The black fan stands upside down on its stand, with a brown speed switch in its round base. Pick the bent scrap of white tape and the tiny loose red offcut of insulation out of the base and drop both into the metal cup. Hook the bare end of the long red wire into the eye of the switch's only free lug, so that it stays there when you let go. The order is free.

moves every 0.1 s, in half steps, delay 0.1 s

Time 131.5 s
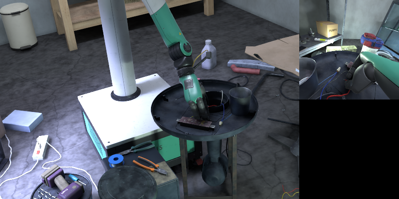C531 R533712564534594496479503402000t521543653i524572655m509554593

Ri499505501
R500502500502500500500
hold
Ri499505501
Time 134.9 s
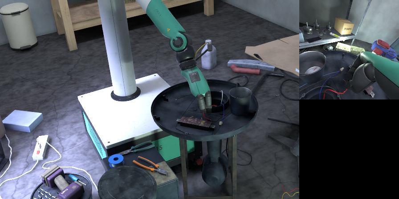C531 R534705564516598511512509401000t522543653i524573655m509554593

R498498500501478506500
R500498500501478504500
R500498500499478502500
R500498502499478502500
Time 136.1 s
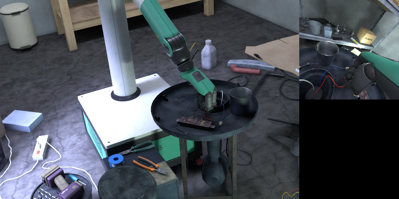C531 R533705565503599510558507418000t522543653i524573655m509554593

R499502504492480500500
R499502504492480502500
R499500502492480502500
R497500505490480501500
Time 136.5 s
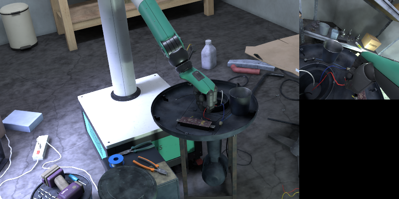C531 R533705566501600504569502428000t522543653i524573655m509554593

R497502505490480501500
R499502504490480501500
R500502502488480501500
R497504505488480503500
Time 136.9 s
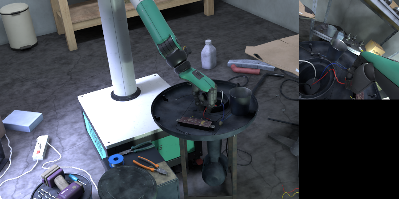C531 R532705566501600496580497439000t522543653i524573655m509554593

R497504505488482503500
R499502504488482501500
R499502504488482501500
R499502502488486503500
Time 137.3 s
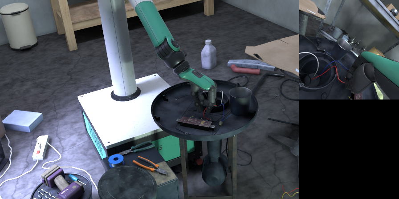C531 R532706567500599487587493452000t522543653i524573655m509554593

R499502502490490502500
R499500502494492501500
hold
R500500500
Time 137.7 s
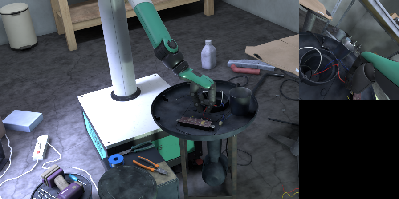C531 R532706567500598481591492459000t522543653i524573655m509554593

hold
hold
R504510499
R503520497
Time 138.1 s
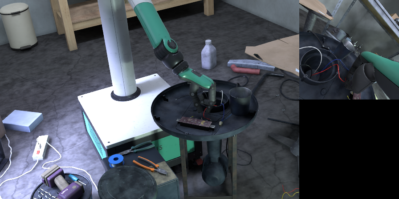C531 R532706567500598481591492459000t522543653i524573655m509554593

R503522497
R501518498
R500516498
R500512500
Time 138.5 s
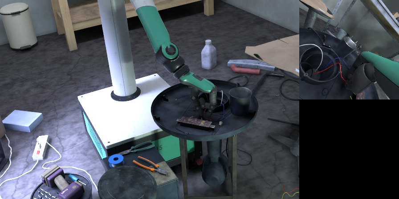C531 R532711566500598481591492459000t522543653i524573655m509554593

R502506500
R502504500
R503502497
R504500499
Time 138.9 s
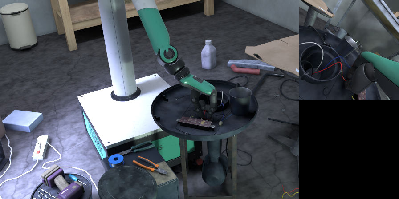C531 R533712566500598481591492458001t521542653i524573655m509554593

R502500500
R502498500
R502496500
R502496500
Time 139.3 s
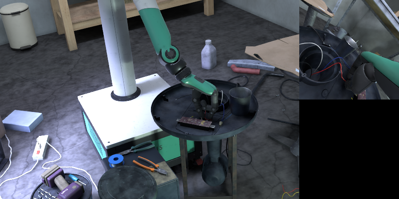C531 R534712566500598481591492459001t521542653i524573655m509554593

R504494499
R506494499
R504496499
R503496497
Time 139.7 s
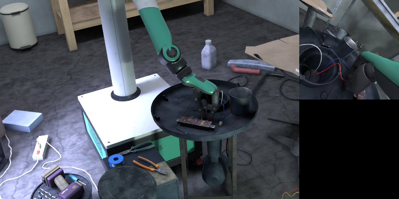C531 R534711566500598481591492459000t522543653i524573655m509554593

hold
hold
hold
R498500507497490505500
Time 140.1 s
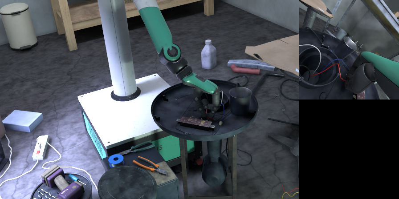C531 R535711565500598481591492459000t522543653i524573655m509554593

R495502514496480509500
R497504511497482511500
R499504504498486509500
R502504500499492504500
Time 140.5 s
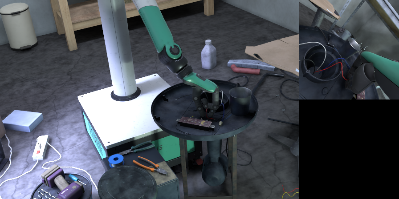C531 R534711567496598478595497470000t522543653i524573655m509554593

R500504500
R500502500
hold
hold
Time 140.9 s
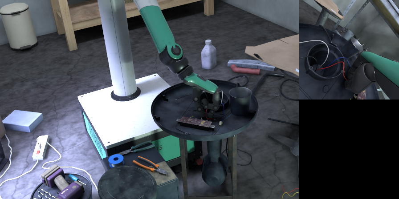C531 R534712567495597478596498472000t522543653i524573655m509554593

hold
hold
R501500504
R500500506
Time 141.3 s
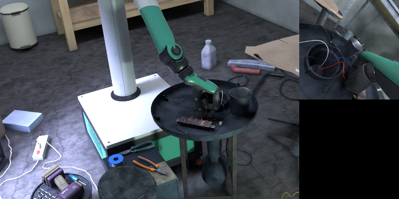C531 R534712567495597478596498472000t522543653i524573655m509554593

R500500508
R500500506
hold
hold
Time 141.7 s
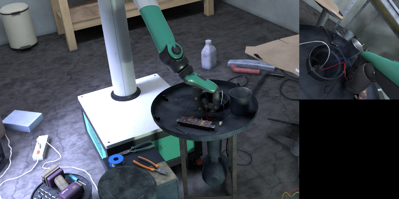C531 R534712569495597478596498472000t522543653i524573655m509554593

hold
Rt500502500i500497500
Rt500505500i501495500
Ri501494500
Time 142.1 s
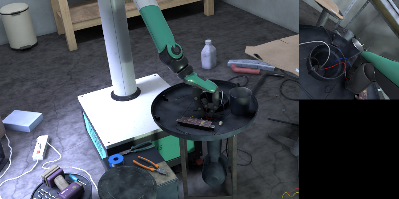C531 R534712569495597478596498472000t522544653i524572655m509554593

Rt500505500i501494500
Rt500505500i501494499
Rt500505500i501494499
Rt499506499i500494498
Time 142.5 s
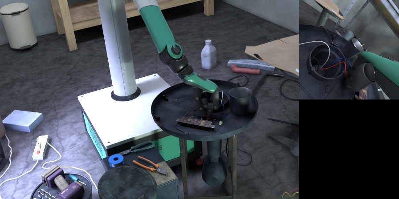C531 R534712569495597478596498472000t522548654i525566656m509554593

Ri500496499
Rt500506498i501494498m500500499
Rt501510497i502490497m500500497
R500498502t501512496i502488496m500499496
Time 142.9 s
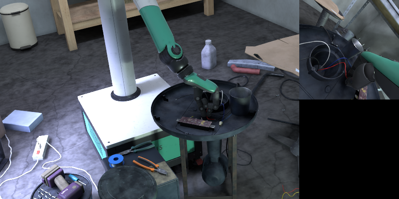C531 R534712569495597478596498472000t522549654i525566656m509554592

R500496502m500500496
R500496500m500500496
R500496498m500500496
R500494500m500500496
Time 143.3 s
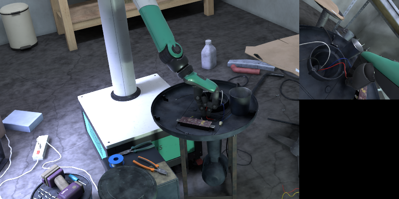C531 R534712569495597478596498472000t522550654i525566655m509554587

R500494500m500500496
R502494500500500498500m500500496
R500494500m500500496
R498494500m500501497
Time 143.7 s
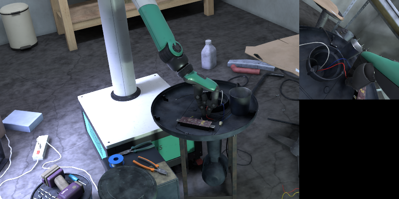C531 R534710569496597478596498472000t522550654i525566655m509554582

R500494500
R500494500m500502499
R502492500m500501499
R500494500
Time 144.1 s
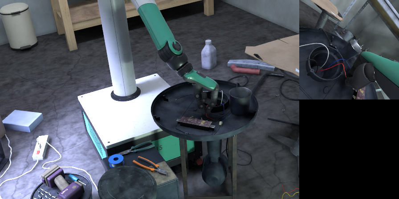C531 R534709569496597478596498472000t522550654i525566655m509556579

R500494500
R500494500500500502500
R500494500
hold
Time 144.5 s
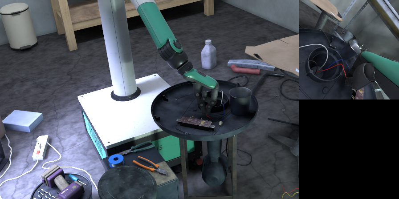C531 R534708569495597478596498472000t522550654i525566655m509556579

R498496500502502500500
R500496498502502501500
R500496498502502501500
R500498498502502501500
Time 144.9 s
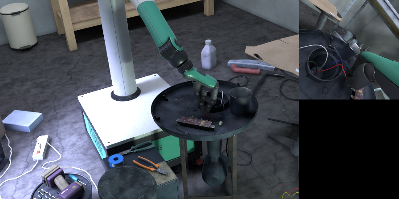C531 R534707569494598479596499471000t522550654i525566655m509556579

R498498500502502501500
R500498500502502501500
R498498499504504501500
R500498498504504501500
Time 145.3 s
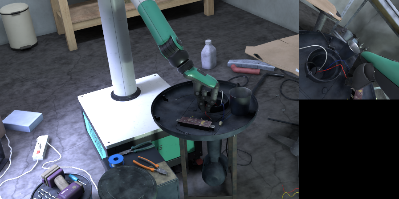C531 R533707569493598482595501469000t522550654i525566655m509556579

R500498498502502501500
R500498500503502503500
R498498499503504503500
hold
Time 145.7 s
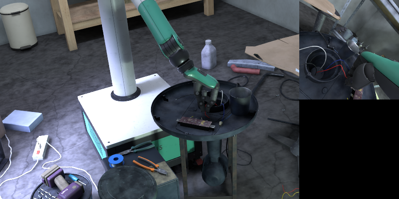C531 R533706569491598485594503467000t522550654i525566655m509556579

R498500500502502501500
R500498500503504503500
R500498498503504503500
R500498498502502501500
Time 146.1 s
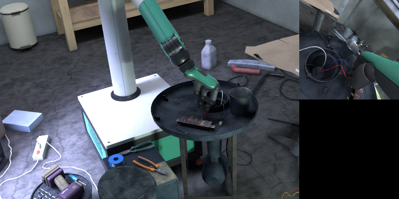C531 R533706569489598487593506464000t522550654i525566655m509556579

R500498498502502501500
R500498498503504503500
R500498498503504503500
hold
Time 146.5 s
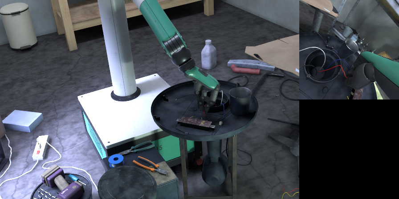C531 R532706568487599489592508462000t522550654i525566655m509556579

R498498500500504502500
R498498500503504503500
R500498500503504503500
R500498498501504504500
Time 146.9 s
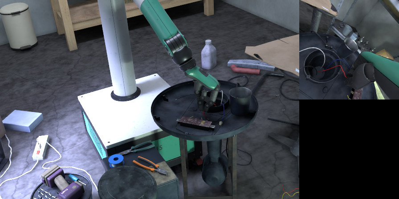C531 R532705568485598491591510460000t522550654i525566655m509556579

R500498498501504504500
R500498498501504504500
R500498498500504502500
R500500500502504501500
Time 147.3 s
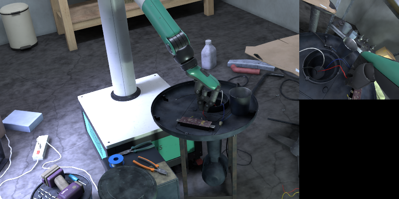C531 R532705568482598492589513457000t522550654i525566655m509556579

R498500500501504504500
R500498498501504504500
R500498500501504504500
R500498500501504504500
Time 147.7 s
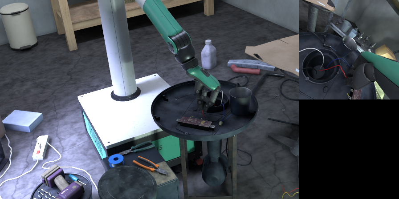C531 R532705568479598494588516455000t522550654i525566655m509556579

R498498500500504502500
R498498499500506502500
R500498498499506504500
R501498498499504504500
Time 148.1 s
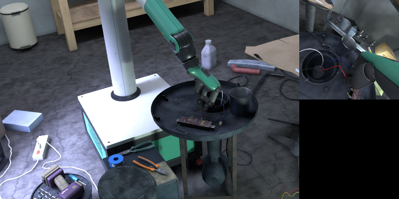C531 R531705568477597495585518451000t522550654i525566655m509556579

R500498500500504502500
R498498500500504502500
R498500500499504502500
R500500500
